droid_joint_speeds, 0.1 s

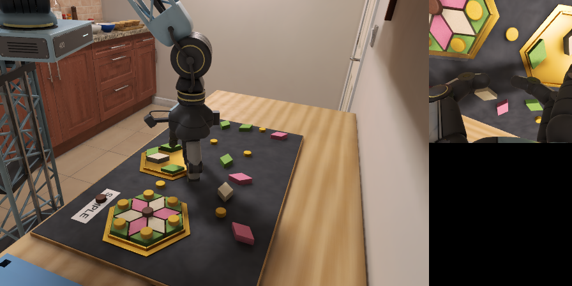R joints 61 54 33 104 -45 37 -103, 584 -392 70, 0 1 -100, -20 98 1, 34, tips 0 -30 158, 30 122 159, 0 27 160, -30 125 157. Torso joints 671. Camera 610 -1038 478, 4 89 -46, 100 -2 5

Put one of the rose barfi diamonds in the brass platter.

[-0.08, 0.31, -0.02, -0.79, 0.19, 0.38, 0.35, 0.78, 0.000, 0.000, 0.000, 0.000, 0.000, 0.000, 0.000, 0.000, 0.000, 0.000, 0.000, 0.000, 0.001]
